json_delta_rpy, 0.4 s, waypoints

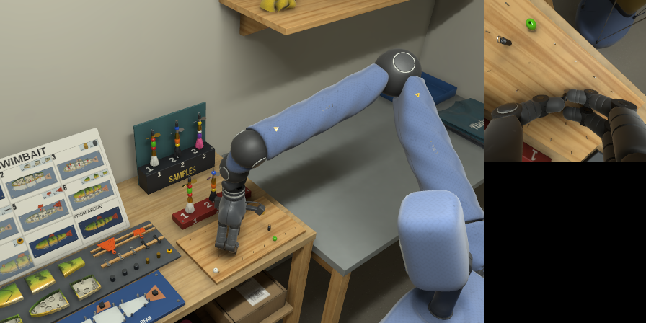R 627 60 897, -1 0 -100, -64 77 0, 0, tips 0 -13 158, 15 11 160, -15 7 158. Base. Camera -211 671 1937, 65 -49 -59, -57 -82 5

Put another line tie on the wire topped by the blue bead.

{"arm": {"position": {"x": 0.2, "y": 0.2, "z": 3.9}, "thumb": {"thumb_x": 0.0, "thumb_y": 7.1, "thumb_z": -3.0}, "index": {"index_x": 0.0, "index_y": -7.0, "index_z": -2.9}, "middle": {"middle_x": 0.0, "middle_y": -2.3, "middle_z": -1.0}}, "base": {"forward": -0.1, "left": 0.1, "turn_left": 0.0}}
